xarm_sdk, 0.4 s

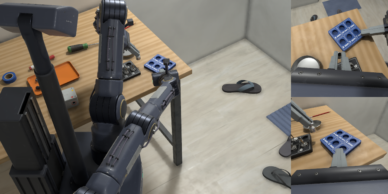R 230 597 27, -20 89 -41, 98 22 0, 0. L 113 673 77, 56 9 -82, 16 -99 0, 9. Camera 339 -767 1256, -10 70 -71, 99 6 -8
right.set_servo_cartesian([229.9, 597.4, 26.7, -179.9, -65.8, 102.7])
right.set_gripper_position(0)
left.set_servo_cartesian([113.0, 672.5, 76.7, 179.9, -34.4, 9.0])
left.set_gripper_position(66)

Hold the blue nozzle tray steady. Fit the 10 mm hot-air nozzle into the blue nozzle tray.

right.set_servo_cartesian([229.2, 596.9, 20.8, -179.6, -65.2, 102.6])
left.set_servo_cartesian([204.3, 683.5, 76.4, 179.9, -34.3, 9.8])
left.set_gripper_position(0)
